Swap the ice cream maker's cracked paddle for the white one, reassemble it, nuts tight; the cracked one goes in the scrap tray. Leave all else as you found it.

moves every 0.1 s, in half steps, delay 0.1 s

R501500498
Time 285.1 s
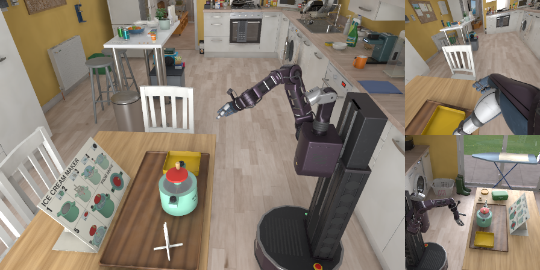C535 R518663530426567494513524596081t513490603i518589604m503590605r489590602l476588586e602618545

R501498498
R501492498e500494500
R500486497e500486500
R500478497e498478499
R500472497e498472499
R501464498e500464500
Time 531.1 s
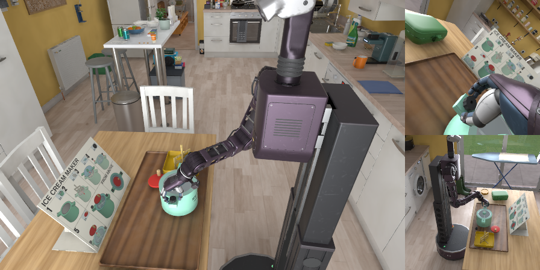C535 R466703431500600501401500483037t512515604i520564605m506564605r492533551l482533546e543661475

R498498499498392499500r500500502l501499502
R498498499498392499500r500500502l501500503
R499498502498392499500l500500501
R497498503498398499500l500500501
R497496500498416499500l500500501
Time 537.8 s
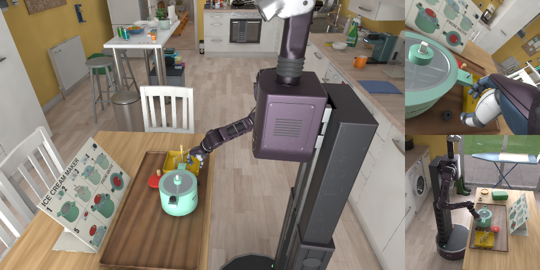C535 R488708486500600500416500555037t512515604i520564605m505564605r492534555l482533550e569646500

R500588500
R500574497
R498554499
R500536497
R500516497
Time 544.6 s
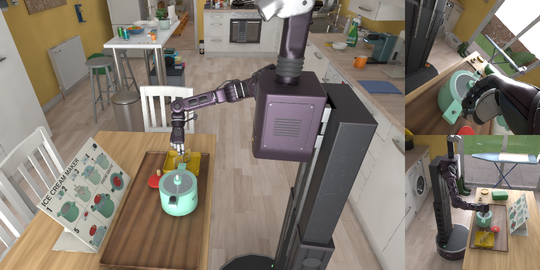C535 R472687487500600499503499400020t513521604i520555605m505553605r491536547l482535543e531625514

R498534499t500511497r500501500e478504486
R501524498503496500500e488504493
hold
hold
hold
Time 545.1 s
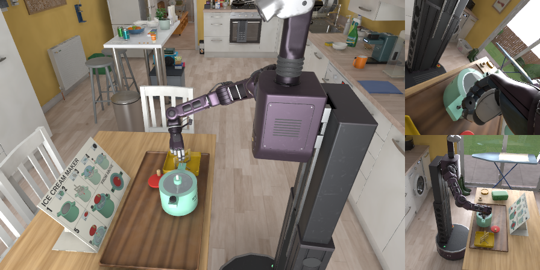C535 R471694488500600499516499401020t512521604i520554605m505553605r491536547l482535543e525626510

hold
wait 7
R502510494
R502520491e494504495
R502524491502500501500e492502494
R500518494e493498496
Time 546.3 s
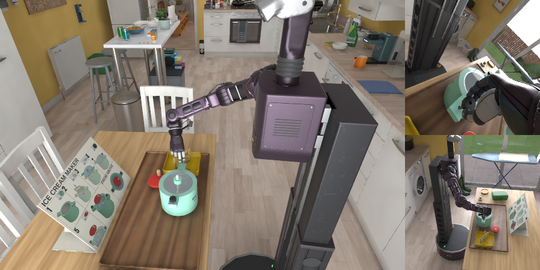C535 R471697487500600500516500401020t512521604i520554605m505553605r491536547l482535543e525627510

R501514496
R500510497
R501510498
R501510498
R501510498
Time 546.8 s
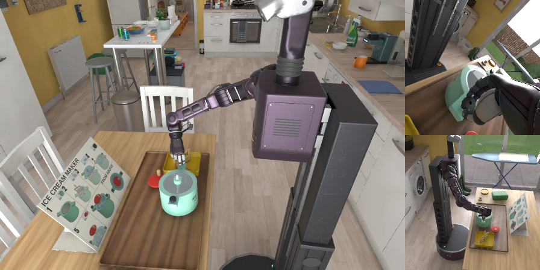C535 R471701487500600500516500401020t512521604i520554605m505553605r491536547l482535543e523627509

R501508498
hold
hold
R503500497
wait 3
R501500498500524500500t501513497i499494498m501494498
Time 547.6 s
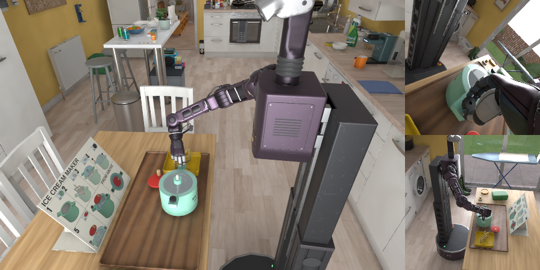C535 R471702487500600500516500401020t512521604i520554605m505553605r491536547l482535543e523628508

R501500498500550500500t501515496i498493498
R501500498500584500500m500493497
R501500498500604500500
R501500498499604502500t503515496e570476538
R504500498499590502500
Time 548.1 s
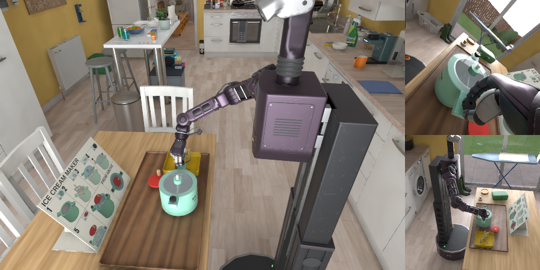C535 R471702487500600501458501409020t510521604i519554605m505553605r491536547l482535543e534627514

R504500498500582500500
R503500497500578500500e538494511
R502500494499574502500e548526496
R504500493499572502500e561554478
R504500493500582500500t505514496e563574462
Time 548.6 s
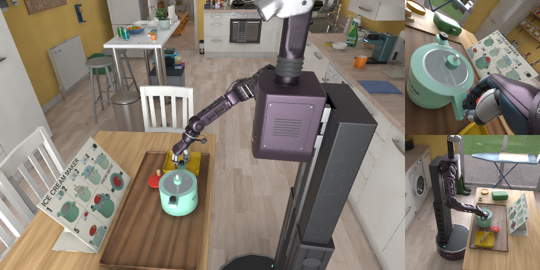C535 R471702487500600500410500456020t510522604i519554605m505554605r491536547l482535543e545625518

R502500494500602500500
R501500496502620501500
R503500497502624501500t507514497m500491497
R504498495502606501500
R502500494502572501500
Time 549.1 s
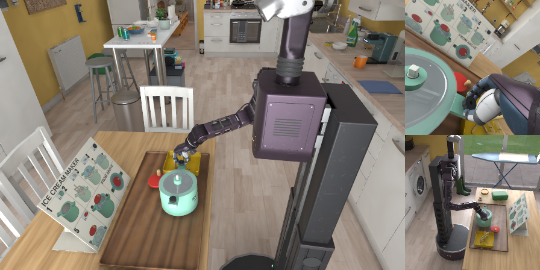C535 R471702487500600499410500543020t511522604i519555605m505555605r491536547l482535543e556646502

R502500494502544501500
R502500494500532500500
R501500493500530500500
R498500493500530500500
R492494491502528501500e493540415
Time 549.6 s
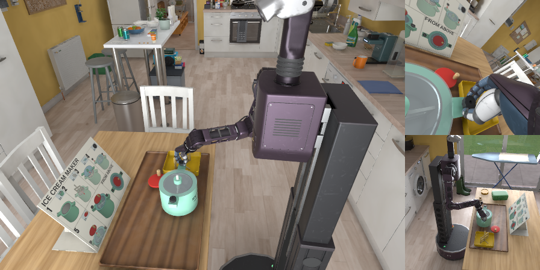C535 R472702487499600500431499572020t513523604i519556605m506555605r491536547l482535543e554655490

R496496492500528500500e499558355
R501500493500532500500e493548347
R502500494501542498500e470530349
R502500494501550498500e453512361
R502500494500536497500e460502401
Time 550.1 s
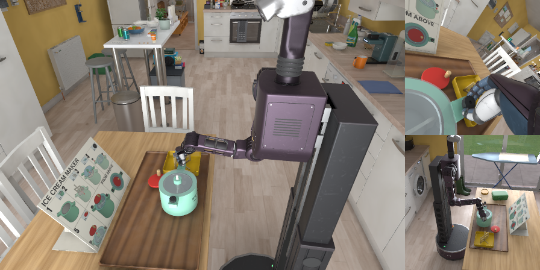C535 R471702487499600500455500590020t513523604i519556605m506555606r491536547l482535543e551665461

R501500493500516497500t502512496i499491497m499490496
hold
R502500494
hold
R501500493500500500500t500506499i500495499m500495498
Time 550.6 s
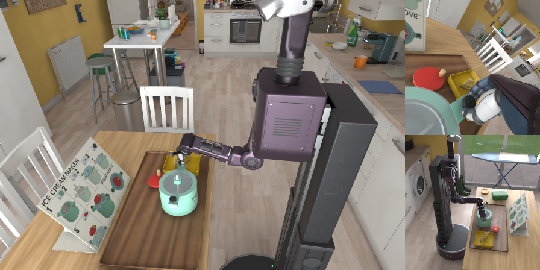C535 R471702487500600500466500594020t514523604i519556605m505554605r491536547l482535543e546665449

Rt499500500i500499500m500500501
R502500494500486500500t500498500i500502500m500502500
R501500496500464500500t500496500i499504500m500504500e532504537
R500500497500434500500t500493500i500506500m500508499r500500501l500500501e553502576
R500500497500406500500t500495500i500505499m500508499r500497503l500499502
R501500498500386500500t499497500r500499504l500498505
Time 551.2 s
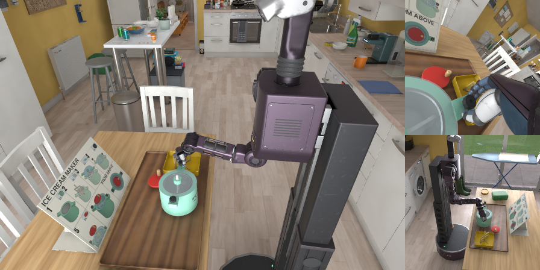C535 R471702486500600500445500584029t513519604i519561606m505560606r491536547l482535543e552666456

R501498498500378500500i501500500m500501500r500498504l500500504e550452657
R498498499499376502500i500499500r500500505l500500502
R498498499497376500500m500498500l500500501
R500498500497376500500i500499500l500500501e468404643
R500498503500378500500r500500502
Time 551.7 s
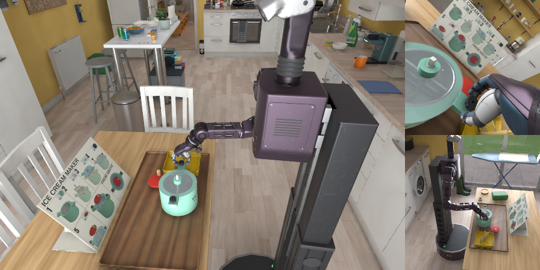C535 R472703486500600501400500497035t513516604i520563605m505564605r492534554l481533547e561653492

R499498504499378502500l501500501e430440561
R497496503499378502500l501500501
R496496499497376500500
R495496496497374500500l500500501e389478493
R495496496497386500500e390464494
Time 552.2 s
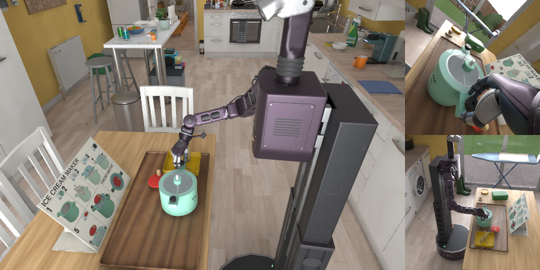C535 R472703487500600501452501412035t513516604i520563605m505563605r492534556l482533549e544640507

R497494500500410500500e409458496
R500494500500444500500e440468497
R501496498500472500500l500499501
hold
hold
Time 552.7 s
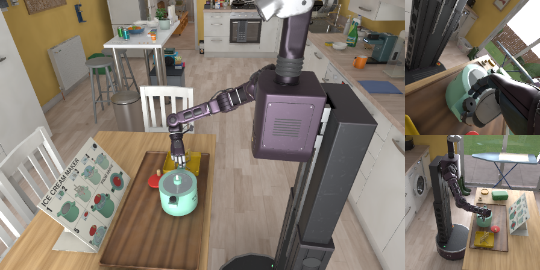C535 R471702486499600499517499401035t513516604i520563605m505563605r492534556l482533550e525633506

hold
R498498499501502498500t500504500i500496500m500496500
R497498500e495494503
R497500500i500496500m500496500e493490505
R499500502t500503500i500496500m500496500e493490505
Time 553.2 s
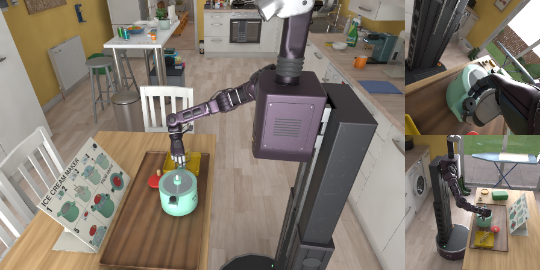C535 R471702487500600500517500401029t513518604i520560605m505560605r492534556l482532550e524633506

R498498499502502501500t500503500i500496500m500496500e497492503
Rt500503500i500496500m500496500e496492505
R501498498500502500500t500503500i500501500m500495500
R500500500500506500500t500502500i499499500m500499500
R500500500500522500500t501508498i499496499m500497498r500500498l501501498
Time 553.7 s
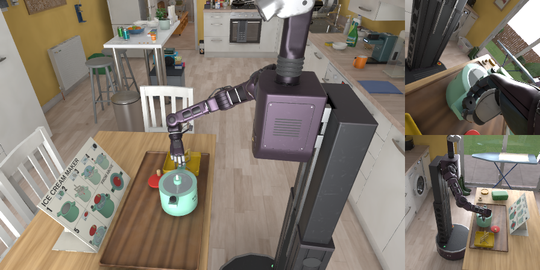C535 R471702487500600500515500401023t513520604i520556605m505556606r492534556l482532550e524630507

R501500498500546500500t501510498i499494499m500496498
R501500498500578500500t501509498r500500497l501500498
R501500498500604500500t501510497i499493498m500494498l500500498
R501498498502608501500t501511497r500500498
R503500500502598501500t501513497i499492498m500493498r500500498l500500498
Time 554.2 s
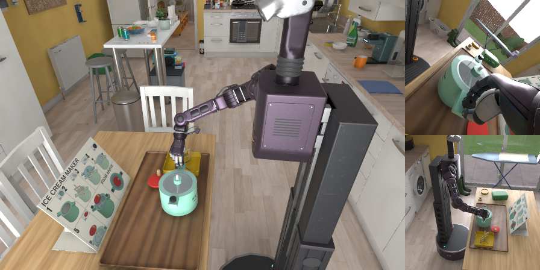C535 R471702487501600501467501406021t513522604i520556605m505556605r492534553l482533548e535630512

R501500498500588500500t502514497r500500498
R503500497499584502500m500492497r500500498l501501498e547504506
R502500494499582502500r500500498e557538485
R502500494499586502500r500500498l500500498
R500500494502600501500e557584438
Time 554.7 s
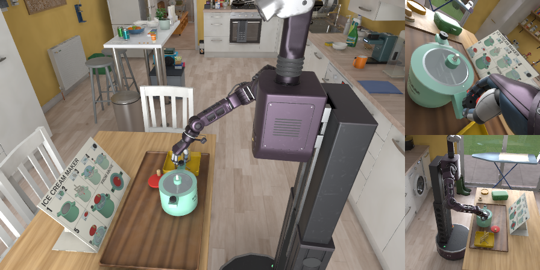C535 R471702487501600500410501456021t512522604i520555605m505555605r492534550l483534545e549630515

R500500497502616501500
R500500500502626501500t504515496r500501499l500501499
R500500500502616501500
R501500498503586500500
R501500498503556500500
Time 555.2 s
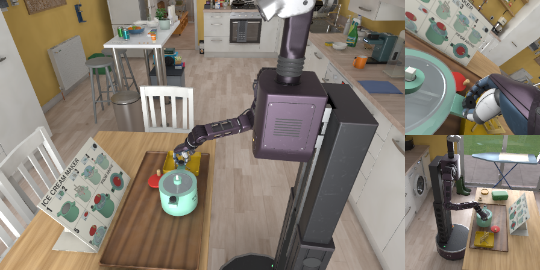C535 R471702487500600499411500546021t512522605i520555605m505555605r492534548l482534543e557652494

R500500497501538498500r500501499
R500500497501534498500t503511497i499495499m499494498
R497498497500532500500t503510497m499495498
R495496496502532501500r499501499l500501500e487538400
R498498499500534500500e484542367
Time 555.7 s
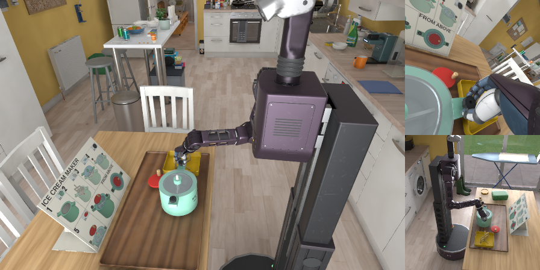C535 R471702487500600500435500576021t513522604i520555605m505555605r492535547l482535543e554659482

R501500498501542498500t502514497e470534346
R501500498501550498500t502515496e451514357
R503502497501540498500t501516496i499495498m500495498
R503502497501520498500m500494498e479498454
R501500498t501512497
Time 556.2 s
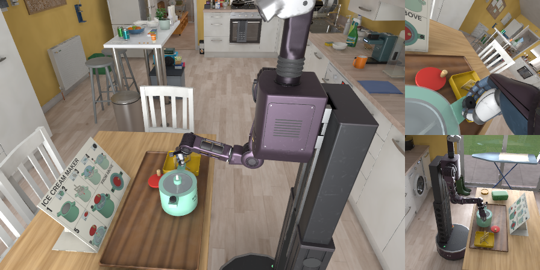C535 R471702487500600499465500594020t513523604i520555605m504555605r491536547l482536543e546665450

Rt501509498i499495499m500495499
Rt501511497m500494498
Rt500507498i499497499m500497499
Rt500501500i500499500m500499500
R501500498500490500500t500498500i500502500m500502500
R501500498500470500500t500497500i500504500m500504500
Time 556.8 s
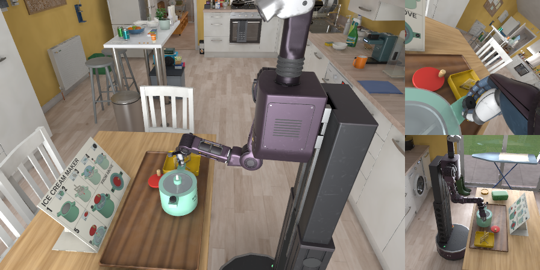C535 R471702487500600500467500594022t513521604i520556605m504556605r491536547l482536543e545665449

R501500498500442500500t500494500i500507500m500507500r500499501l500499501e548502567
R500500500500410500500l500500502
R500500500500388500500t499497500r500498505l500499503
R501498498500378500500m501501500r500499503l501498505
R500498497499376502500r500499506
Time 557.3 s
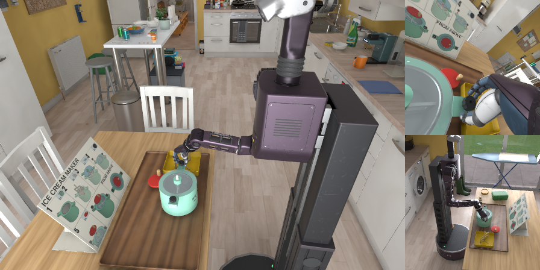C535 R471703487501600501415500553035t513516604i520563605m505563605r491534550l481535545e557664466

R500498497497376500500l500500502
R500498497497376500500l500500501
R500498500498378499500r500500502l500500501
R500498503498378499500e433432574
R497496503497378500500
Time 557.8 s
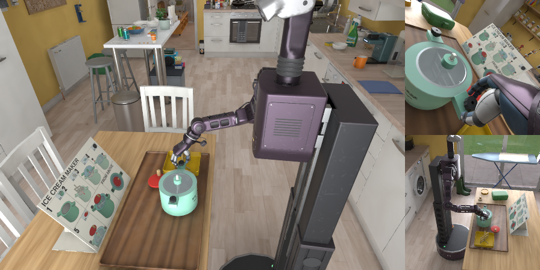C535 R471703487501600502412502452035t513515604i520563605m505563605r491534555l482533549e556646502

R496496499496376499500l501500501
R497496495496376499500e392478495
R497496495497384500500e390464497
R497496497497406500500e405458498
R499494502500436500500e430464496
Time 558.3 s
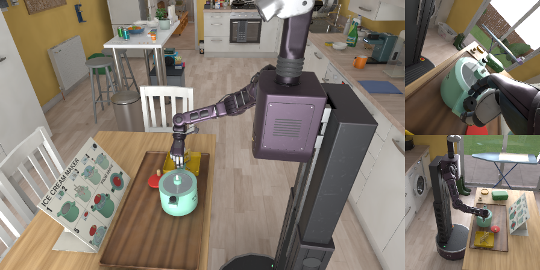C535 R471703487500600501494501400035t513515604i520563605m505563605r491534556l482533550e534638506

R500496500500466500500
hold
hold
hold
R500498497501502498500t500504500i500496500m500496500
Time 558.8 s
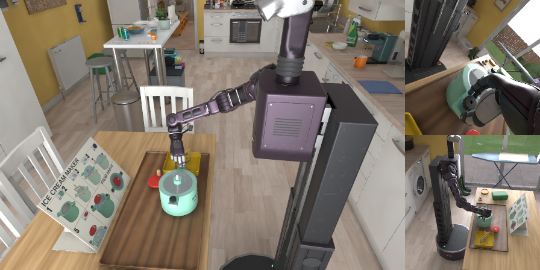C535 R471702487500600500516500401035t513515604i520563605m505563605r491534556l482533550e525633505

R501498496t500505500i500495500m500495500e498494506
Rt500505500i500494500m500495500e498490509
R503498497500502500500t500504500i500494500m500495500
Rt500504500i500494500m500495500
Rt500504500i500499500m500494500e499492504
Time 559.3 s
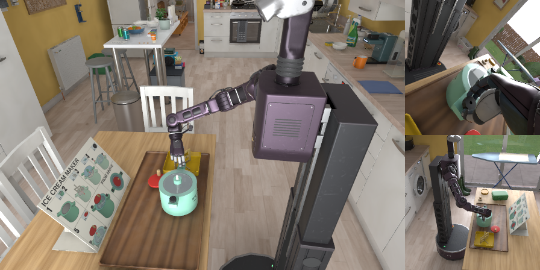C535 R471702487500600501515500401023t513521605i520556606m505557606r491534556l482533550e524632506

R501500498500502500500t500504499i499498499m500498499r500500499
R500500500500506500500t501509498i499496499m500497498r500500498l500500498
R501500498500522500500t501511497i499494498m499495497r500500497e515494513
R501500498500544500500
R501500498500578500500t501511497i499493498m500493498r500500498l501500498
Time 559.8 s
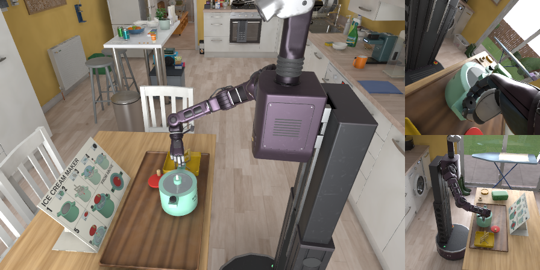C535 R471702487500600501505501400021t513522604i520555605m505556605r491534554l482533548e525631507

R501500498502604501500t501513497i499492499r500500498
R503498500502606501500t501514496i499492498m500492497r500500498l501500498
R503498500502598501500t502515496r500500498l500500498
R503500500500590500500i498492497m499491497r500500498e550488518
R503500497499586502500r500500498l500500498e554514501
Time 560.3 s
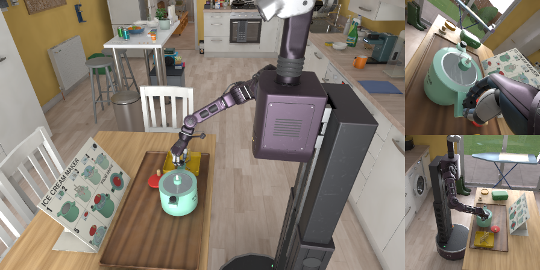C535 R471702487501600501430502428020t512523604i521555605m506556605r492533551l482533546e541628515

R501500496499584502500e562546479
R501500496502590501500
R501500496502604501500i499492498r500501499l500501499
R501500498503618503500
R503500500502626501500
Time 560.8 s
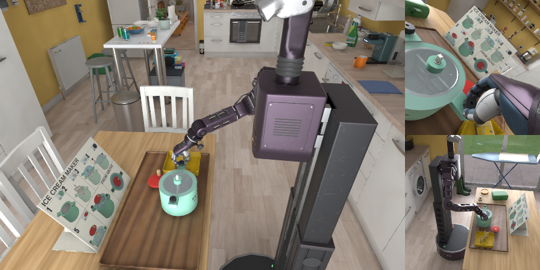C535 R471702486501600499400501499020t511523604i520555605m505556606r492534549l482534544e554639509

R503500500503614500500
R503500500503582500500t503514496r500501499l500501499
R501500498503552500500
R504500498501538498500
R503500497501536498500
